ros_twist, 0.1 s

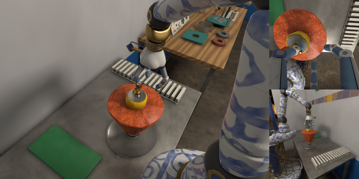R 366 -218 321, 1 0 -100, -47 -88 -1, 66, tips 0 -43 147, 34 20 147, -35 20 147. Base. Camera 182 244 767, 32 -63 -71, -85 -52 7

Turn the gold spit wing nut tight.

twist: {linear: {x: -0.070, y: 0.059, z: -0.004}, angular: {x: 0.00, y: 0.00, z: 0.00}}
gripper: {position: 0.063}
thumb: {thumb_x: 0.000, thumb_y: 0.023, thumb_z: -0.003}
index: {index_x: 0.000, index_y: 0.000, index_z: 0.000}
middle: {middle_x: 0.000, middle_y: 0.000, middle_z: 0.000}
cmd_vel: {linear: {x: 0.000, y: 0.000}, angular: {z: 0.00}}
